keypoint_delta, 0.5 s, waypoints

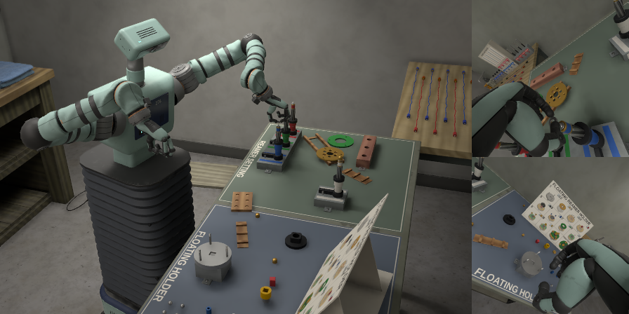R -238 744 1347, 0 100 0, 82 0 -57, 14, tips 14 21 91, 14 58 92, 5 36 62. L 133 873 1813, 0 100 0, -99 0 -11, 4, tips 15 -25 91, 15 -48 92, 5 -37 60. Base. Camera 1952, -2 49 87, 100 3 0

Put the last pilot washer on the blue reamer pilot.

R499500500497499503504499498t500499500i500500500m500500500 L499506500504501500496501499t500497500i500502499m500500501 B500499500
